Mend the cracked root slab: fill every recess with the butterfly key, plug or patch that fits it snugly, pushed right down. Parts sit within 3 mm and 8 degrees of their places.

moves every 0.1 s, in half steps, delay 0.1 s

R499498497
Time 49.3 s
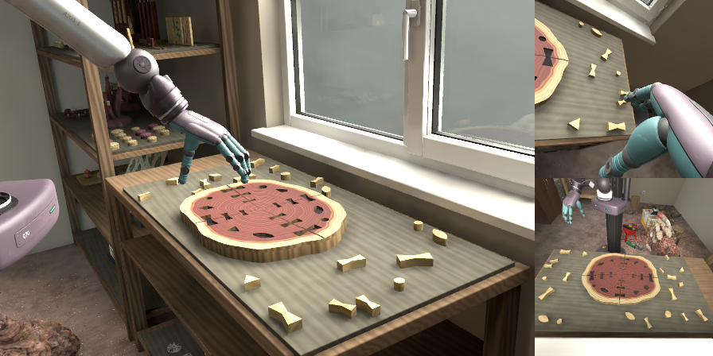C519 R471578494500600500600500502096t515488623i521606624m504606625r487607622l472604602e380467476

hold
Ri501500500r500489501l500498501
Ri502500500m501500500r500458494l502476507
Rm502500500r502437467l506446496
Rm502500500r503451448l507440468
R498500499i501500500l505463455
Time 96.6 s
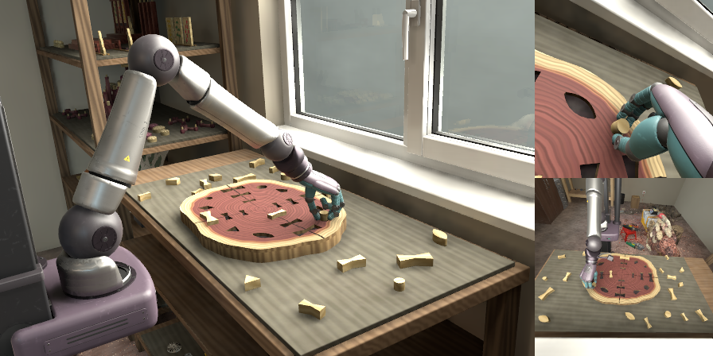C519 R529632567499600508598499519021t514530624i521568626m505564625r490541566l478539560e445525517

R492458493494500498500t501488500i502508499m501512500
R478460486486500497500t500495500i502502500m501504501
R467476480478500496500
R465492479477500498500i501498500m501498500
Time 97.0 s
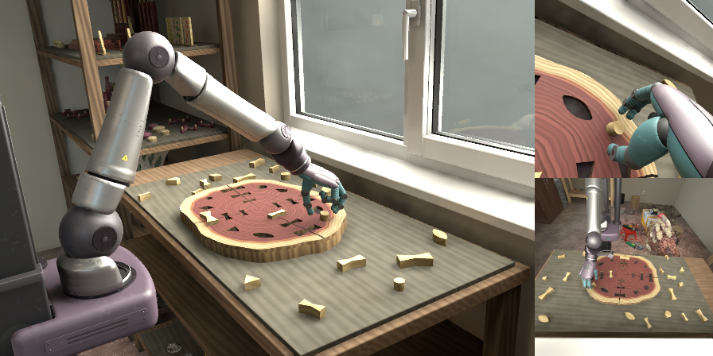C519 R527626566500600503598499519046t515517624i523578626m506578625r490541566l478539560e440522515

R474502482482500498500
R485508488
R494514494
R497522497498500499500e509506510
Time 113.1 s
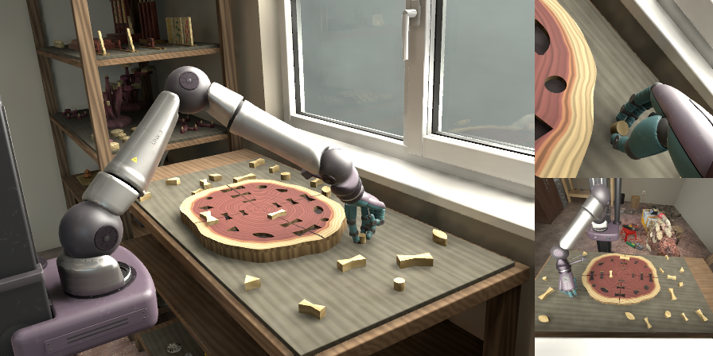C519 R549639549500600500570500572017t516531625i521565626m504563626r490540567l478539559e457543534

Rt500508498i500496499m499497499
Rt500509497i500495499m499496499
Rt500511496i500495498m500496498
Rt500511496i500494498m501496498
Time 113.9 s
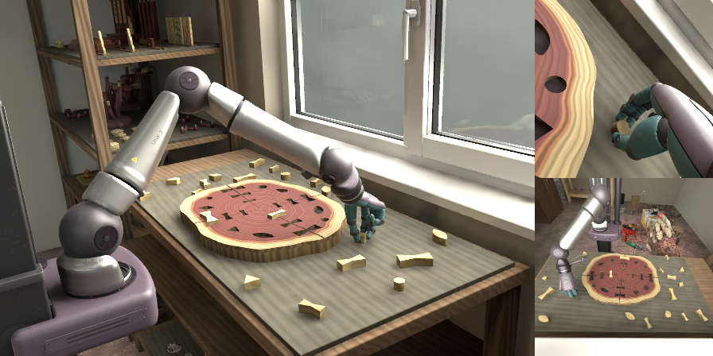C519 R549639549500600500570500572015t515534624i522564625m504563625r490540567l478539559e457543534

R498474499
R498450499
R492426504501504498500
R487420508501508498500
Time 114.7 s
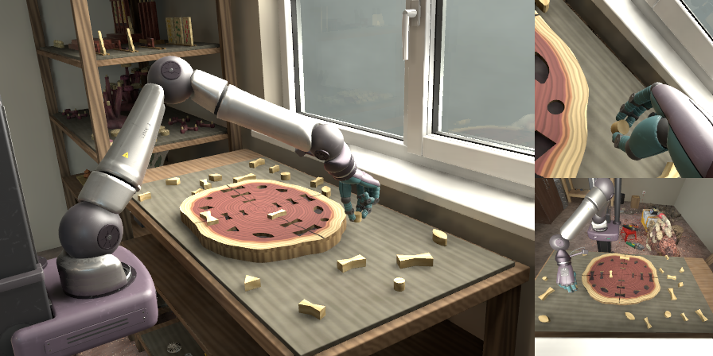C519 R546625552501600500574499567015t515534624i522564625m504563625r490540567l478539559e448537535

R431498558501540498500
R433502557501538498500
R442510549501532498500
R452516540501526498500e438518537
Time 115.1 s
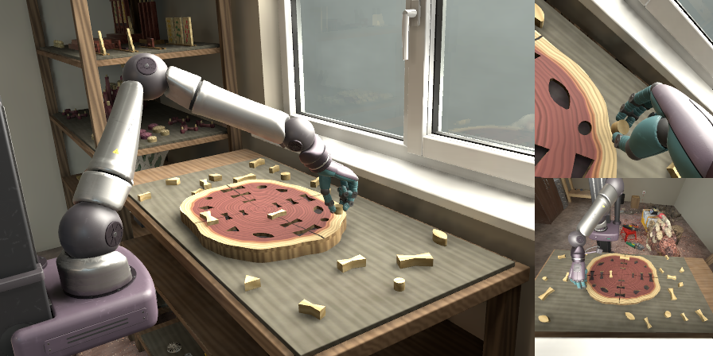C519 R536624561501600500586499550015t515534624i522564625m504563625r490540567l478539559e433535541

R465520526500518500500
R478522515500512500500
R489518507
R496516501
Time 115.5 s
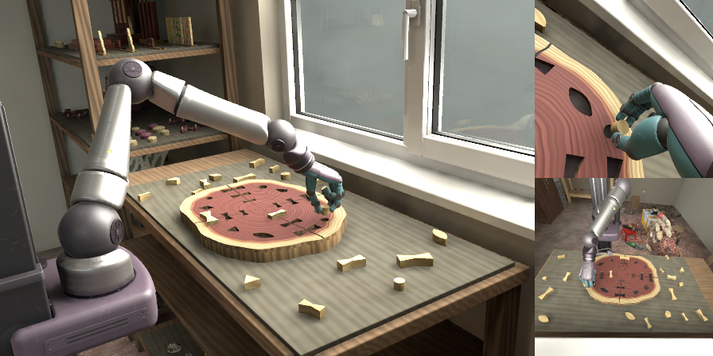C519 R529627567502600500592498539015t515534624i522564625m504563625r490540567l478539559e424538546

hold
R499504497
hold
hold
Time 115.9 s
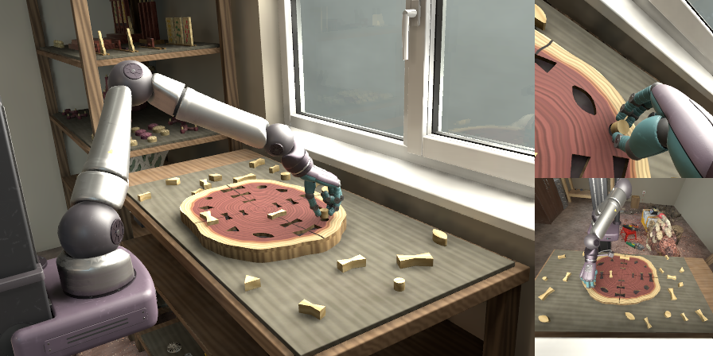C519 R529629567502600500592498538015t515534624i522564625m504563625r490540567l478539559e424539547

R498502499498506499500
R500504500498510499500
R500506500498510499500
R501506498
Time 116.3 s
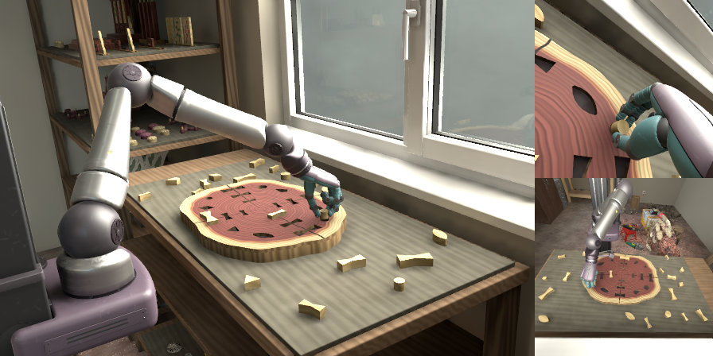C519 R528630567502600499594498535015t515534624i522564625m504563625r490540567l478539559e423540548

R499508497
R499508497
R499510497
R499510497t499500501i499499501m500499501
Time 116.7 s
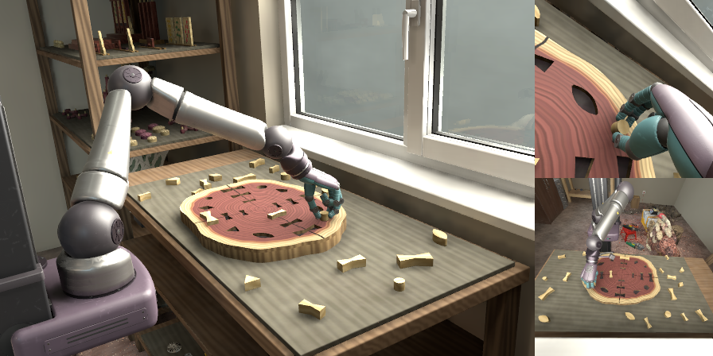C519 R529631567502600499594498533014t515534624i522564625m504563625r490540567l478539559e423542550

R499510497i498498501m499498500
Rt499501501i498496501m499496500
Rt500504500i498495500m499495499
Rt500505499i499494498m500494498
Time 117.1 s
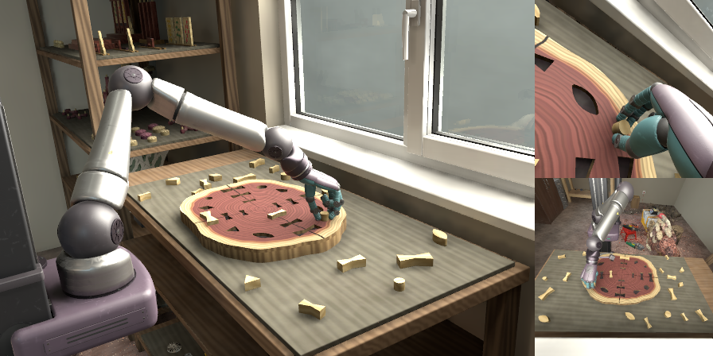C519 R529631568503600499594498534016t514532625i520564627m503563626r490540567l478539559e423542550

Rt501507498i500495498m501494497
Rt501508497i502498499m502494496
Rt502510496i503499499m503494496
R501498498t502511495i503499499m503494496
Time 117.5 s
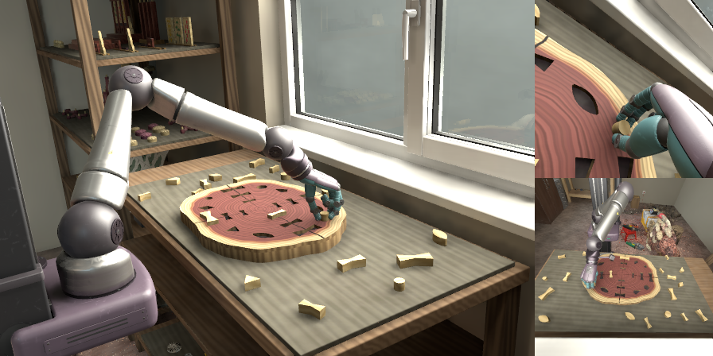C519 R529632567502600499594498534015t514533625i521564626m504562625r490540567l478539559e423542550

R500498500t501512495i502499499
Rt501512495i499497498m500493497
Rt500513496i497496498m498492498
Rt500513498i496495499m497491499
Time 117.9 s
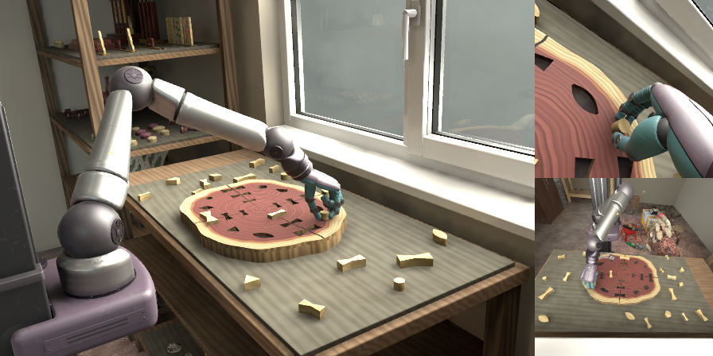C519 R529632568502600499594498534015t515534623i522565625m505563625r490540567l478539559e423542550

R499496497t500513498i496493499m498490499
R499490496t499514498i497491499m498490498
R499486496i499491499m500491498
R499490497i501490499m502493497
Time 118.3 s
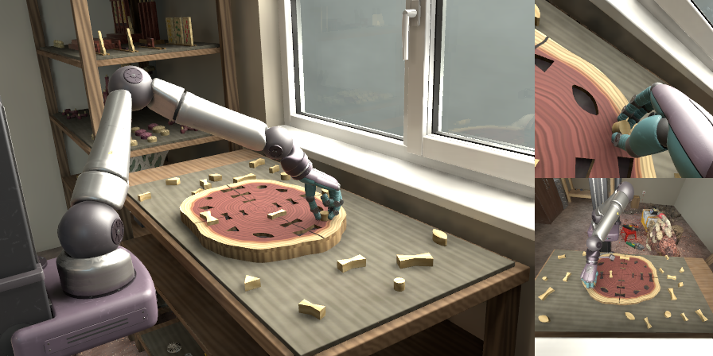C519 R529631568502600499594498534014t515533625i518565626m501560626r490540567l478539559e423542550

Rt499516495i503489497m504496496
R501500498t499515494m503500497
R501500498
hold
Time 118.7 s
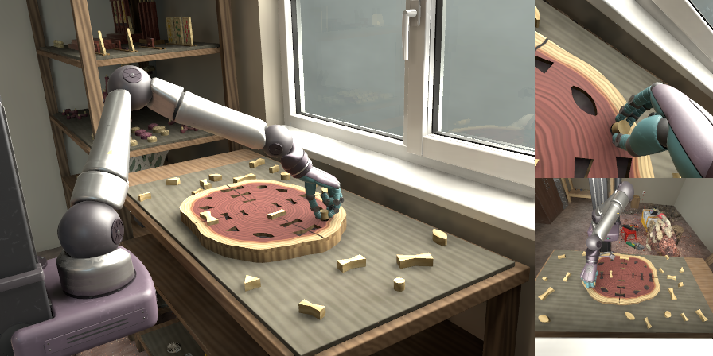C519 R529630568502600499594498534014t513534625i522563626m504563625r490540567l478539559e422542550

Rt500501499i499501499m500498500
Rt501501499i498501498m499496500
Rt502502499i497501498m499494500
R499500497503490499500t503505499i497499499m500493500
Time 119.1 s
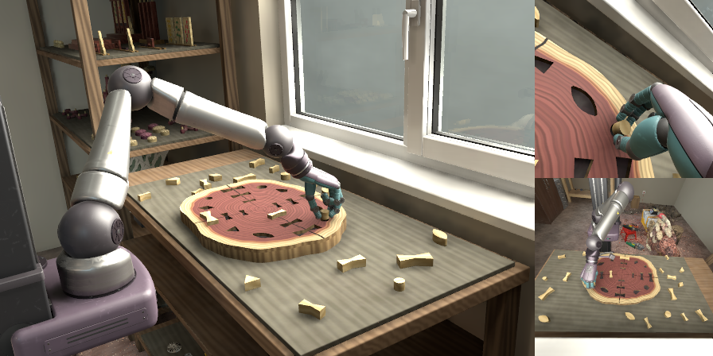C519 R529630568502600499594498534017t512532624i521565625m504563626r490540567l478539559e423542550

R498500495507478498500t503507499i499497500m501493499
R498500495508478496500t503510498i501495501m501494497
R498500495507484498500
R498504499
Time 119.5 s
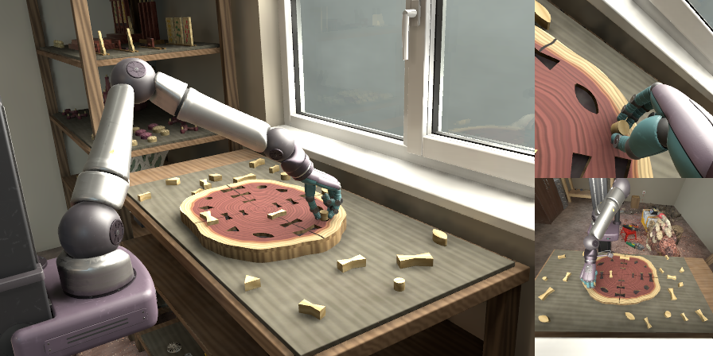C519 R529631567503600502591496542015t516532625i520565626m504560626r490540567l478539559e426538545

R499508497t499502500i501498499m500503500
R499512497t498503499i501497498m500506500
R499512497t498504499i502496498m501507500
R499512497t498506498i501494497m501503500
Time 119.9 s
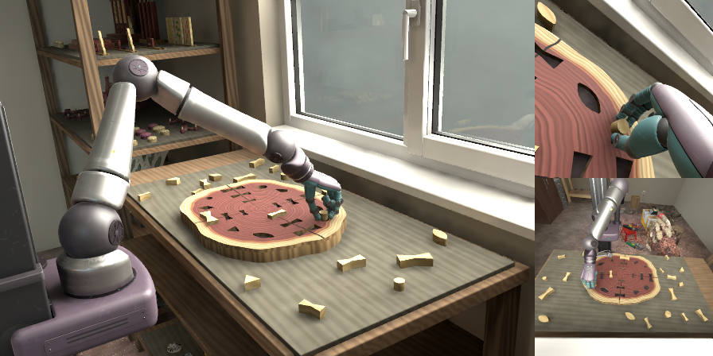C519 R528631568503600503590496544017t516532625i521565625m504564625r490540567l478539559e428536543

Rt498507498i500492498m500499500
Rt498508498i498491498m499497500
Rt498509498i497490499m499497500
Rt498510497i496491499m500498500
